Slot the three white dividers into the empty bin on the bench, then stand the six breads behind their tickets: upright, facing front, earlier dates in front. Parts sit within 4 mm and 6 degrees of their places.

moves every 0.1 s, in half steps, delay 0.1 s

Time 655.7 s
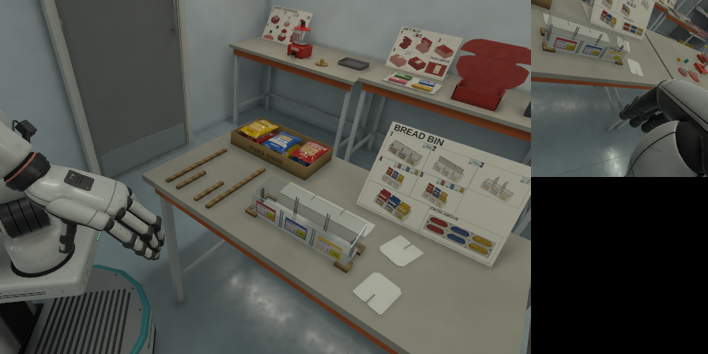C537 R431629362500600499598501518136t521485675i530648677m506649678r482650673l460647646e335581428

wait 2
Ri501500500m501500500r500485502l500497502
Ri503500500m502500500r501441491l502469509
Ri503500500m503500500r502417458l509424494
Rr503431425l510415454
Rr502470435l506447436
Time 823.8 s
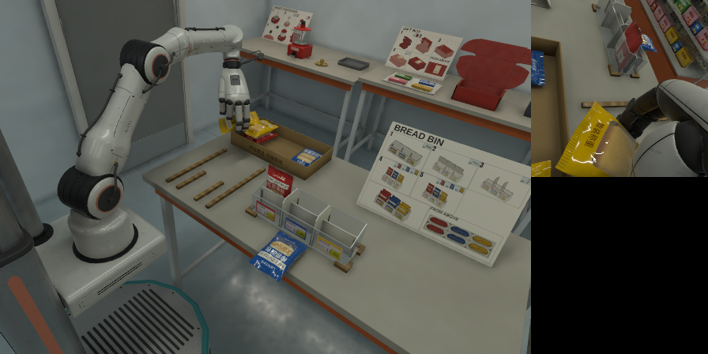C537 R480647534500599512518512402057t521526677i534603678m509604679r486558592l470556583e425575466

R411514484495538506500
R413516485495538506500
R413522485495538506500
R415528485495538506500
R419534485493538505500
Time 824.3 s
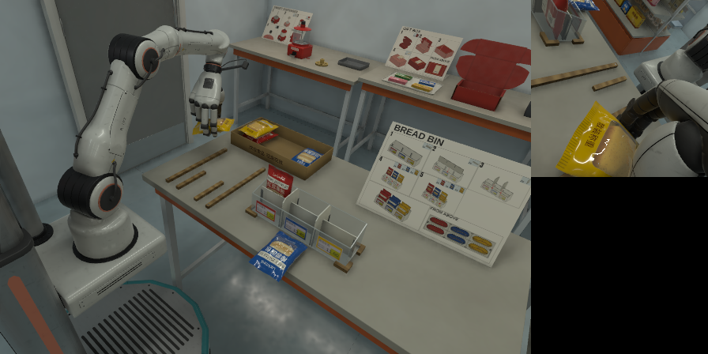C537 R457652530502600509482509402057t521526677i534603678m509604679r486558592l470556583e419571464

R423538488493538505500
R425544488493538505500
R429548488493538505500
R439550489493534505500
R449550490493528505500
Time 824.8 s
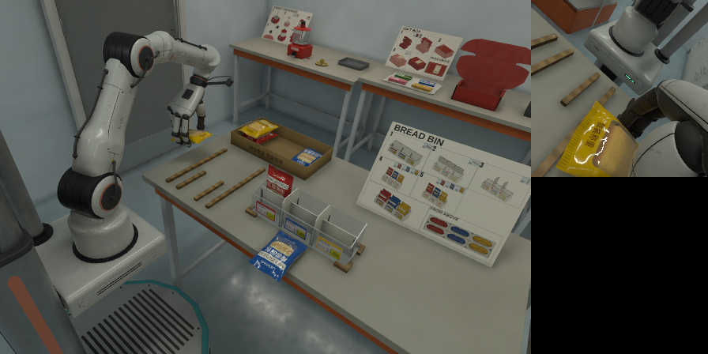C537 R437664527502600502449503414057t521526677i534603678m509604679r486558592l470556583e416570464

R467548492498518504500
R485546494
R496534496502502502500
R500522498
hold
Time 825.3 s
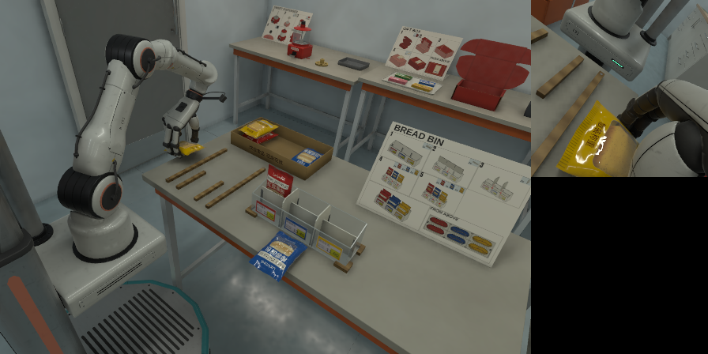C537 R431676526501600499439500421057t521526677i534603678m509604679r486558592l470556583e416572466

R500500496
hold
R500498498
Rt500505500i500498500m500497499
Rt500499500i500504500m500503499
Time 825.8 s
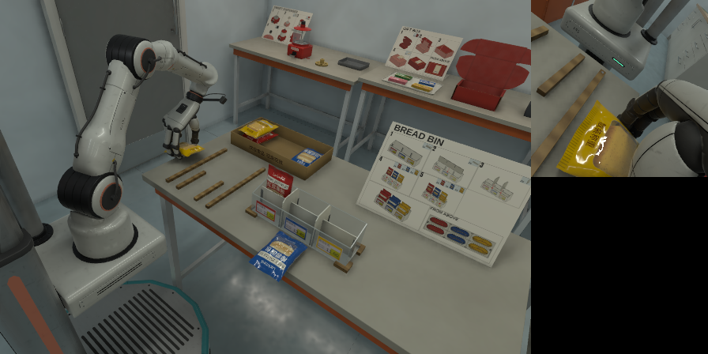C537 R431677526500600500439500420057t521526677i534603678m509604679r486558592l470556583e416572466

Rt500489500i500515500m500514499r500499501
Rt500483499i500521499m500520499r500499502l501500501
Rt500485499i499518499m500517499
Ri499509499m500511499
Rt500497500m500503500
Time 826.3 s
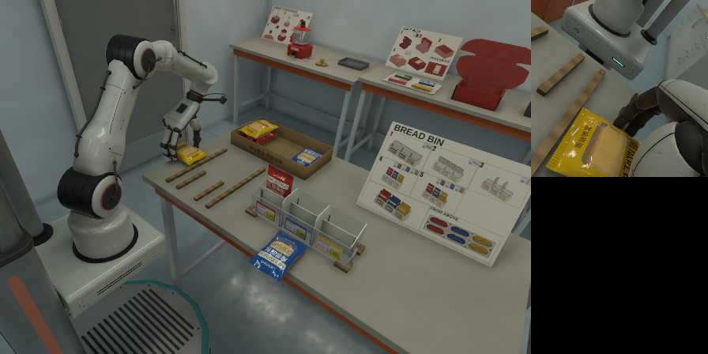C537 R431677526500600500439500420097t521507676i534626678m509626678r486557594l470556584e416572466

Rm500499500
hold
Rt500501500
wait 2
R500478498t500507500i500493500m500494500
R500458498t500512500i500487500m500489500
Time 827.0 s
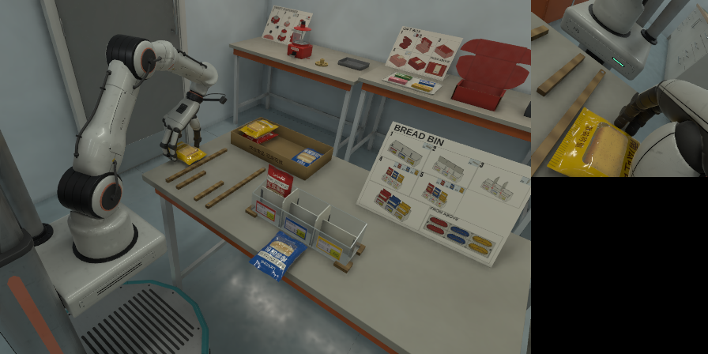C537 R431677526500600500439500420098t521507676i533626678m509626678r486557594l470556584e416573466

R500444500502494502500t500513500i501486500m500488500
R502446502503486506500t500512500i500487500m500488500
R503460508505478511500t500510500i500489500m500488500
R503480510507470513500t500509500i500496500m500490500
R503490512507466513500t500502500i500496500m500495500
